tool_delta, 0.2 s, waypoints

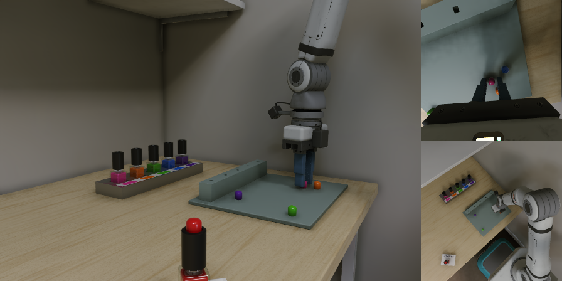R 207 198 775, 0 100 0, 70 0 71, 23. Camera 225, 0 14 99, 100 -1 0

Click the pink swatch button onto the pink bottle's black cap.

R500500500500500500477
